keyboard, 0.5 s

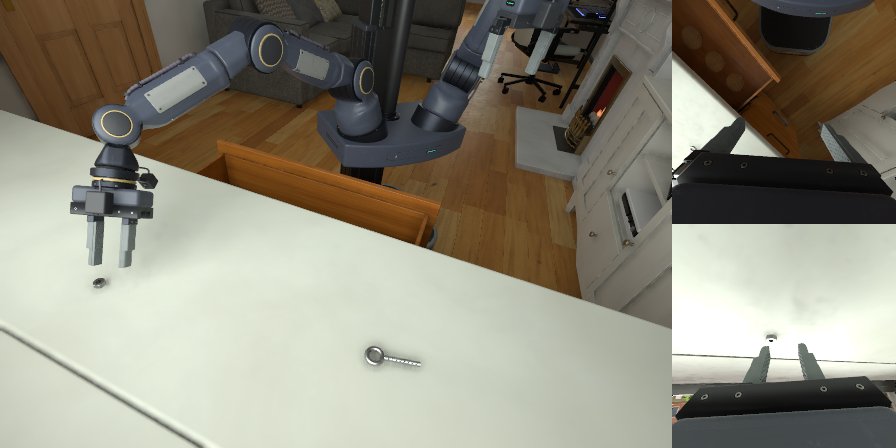R -361 438 379, -3 76 -64, 100 0 -4, 40. L 350 174 677, 0 100 0, 93 0 37, 110. Camera 694, 4 66 75, 100 -6 0

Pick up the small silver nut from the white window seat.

R> a16 f1 s5 k1 e5
